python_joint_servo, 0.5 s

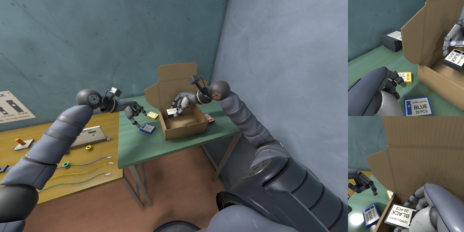R joints 13 56 12 127 68 -78 61, 485 -287 106, 19 62 -77, 96 -29 0, 27, tips 15 17 124, 15 73 125, 6 45 63, -10 42 56, -22 42 51. L joints 70 4 -55 71 -102 70 -160, 560 -147 68, -39 -36 -85, -70 71 1, 46, tips 15 -5 125, 15 -88 125, 6 -44 74, -10 -40 66, -21 -39 60. Torso joints 554. Base. Camera 121 -47 445, 64 -42 -65, -55 -83 0
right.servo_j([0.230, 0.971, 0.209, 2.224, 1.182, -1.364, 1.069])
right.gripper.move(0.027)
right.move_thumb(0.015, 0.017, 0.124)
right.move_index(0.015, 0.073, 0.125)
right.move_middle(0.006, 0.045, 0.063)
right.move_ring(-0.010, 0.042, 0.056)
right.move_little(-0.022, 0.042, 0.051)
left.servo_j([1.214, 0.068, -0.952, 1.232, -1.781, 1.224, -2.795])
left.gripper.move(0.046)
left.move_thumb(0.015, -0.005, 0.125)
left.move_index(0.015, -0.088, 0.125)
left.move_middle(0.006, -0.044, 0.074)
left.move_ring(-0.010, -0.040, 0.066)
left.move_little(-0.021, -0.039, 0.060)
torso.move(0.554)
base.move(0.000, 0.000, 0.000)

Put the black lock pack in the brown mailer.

right.servo_j([0.310, 0.965, 0.120, 2.195, 1.171, -1.358, 1.071])
right.gripper.move(0.012)
right.move_thumb(0.016, 0.028, 0.123)
right.move_index(0.016, 0.062, 0.123)
right.move_ring(-0.011, 0.042, 0.056)
right.move_little(-0.021, 0.042, 0.050)
left.servo_j([1.214, 0.093, -0.944, 1.235, -1.776, 1.226, -2.797])
left.gripper.move(0.045)
left.move_thumb(0.015, -0.004, 0.125)
left.move_ring(-0.010, -0.040, 0.067)
left.move_little(-0.021, -0.039, 0.059)
base.move(-0.005, 0.000, -0.033)
